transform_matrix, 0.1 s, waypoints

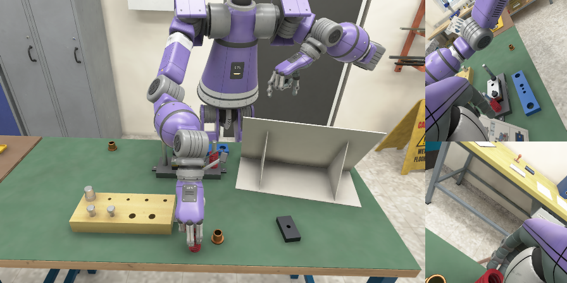R 657 -236 57, 0 0 -100, 99 -16 0, 24, tips 15 27 124, 24 66 126, 7 66 125, -10 43 56. L 280 100 254, 0 0 -100, -9 100 0, 52, tips 15 -1 125, 15 -92 126, 7 -44 75, -10 -41 66. Base. Camera 1119 -285 632, -82 15 -55, 16 99 3
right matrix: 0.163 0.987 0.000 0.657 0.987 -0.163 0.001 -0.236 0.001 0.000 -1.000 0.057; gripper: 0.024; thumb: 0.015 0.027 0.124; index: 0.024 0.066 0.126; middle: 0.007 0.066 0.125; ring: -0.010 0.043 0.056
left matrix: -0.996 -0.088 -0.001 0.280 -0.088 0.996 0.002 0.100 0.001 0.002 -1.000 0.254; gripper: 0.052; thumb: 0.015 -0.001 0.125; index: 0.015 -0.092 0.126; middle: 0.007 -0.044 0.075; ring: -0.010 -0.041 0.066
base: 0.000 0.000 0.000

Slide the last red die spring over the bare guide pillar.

right matrix: 0.163 0.987 0.001 0.657 0.987 -0.163 -0.001 -0.237 0.000 0.001 -1.000 0.057; gripper: 0.010; thumb: 0.016 0.039 0.121; index: 0.023 0.060 0.124; middle: 0.006 0.061 0.123
left matrix: -0.996 -0.090 -0.001 0.280 -0.090 0.996 0.003 0.100 0.001 0.003 -1.000 0.254; gripper: 0.051
base: 0.001 0.000 0.000
